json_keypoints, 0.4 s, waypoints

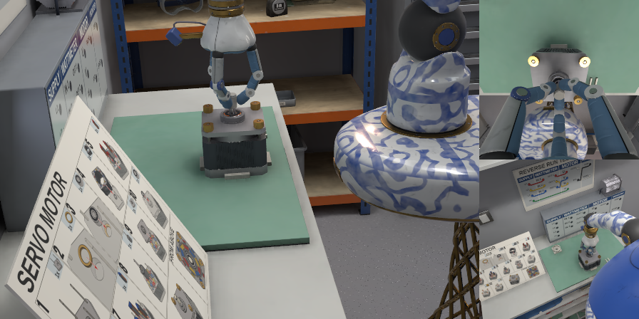R 408 0 139, 1 0 -100, -51 -86 -1, 13, tips 0 -14 146, 14 0 146, -14 8 145. Base. Camera 451 1180 583, -4 -90 -43, -100 7 -5
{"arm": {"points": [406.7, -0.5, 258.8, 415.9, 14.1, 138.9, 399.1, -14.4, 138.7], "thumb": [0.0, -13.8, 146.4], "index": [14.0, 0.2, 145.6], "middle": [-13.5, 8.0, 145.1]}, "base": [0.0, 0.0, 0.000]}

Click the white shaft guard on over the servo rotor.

{"arm": {"points": [405.6, -1.0, 271.0, 417.5, 18.4, 151.1, 394.8, -20.1, 150.9], "thumb": [0.0, -20.6, 145.8], "index": [19.6, 6.7, 145.5], "middle": [-19.3, 11.6, 145.5]}}
